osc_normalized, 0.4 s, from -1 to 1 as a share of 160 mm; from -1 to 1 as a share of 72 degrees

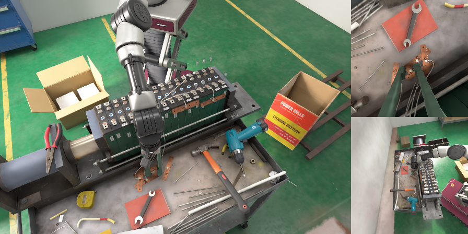R 716 312 24, 14 4 -99, 44 -90 2, 23. Camera 1012 530 825, -56 -24 -80, -37 93 -1

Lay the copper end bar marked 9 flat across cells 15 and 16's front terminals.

[0.013, 0.004, -0.010, -0.001, 0.005, 0.000, 0.51]
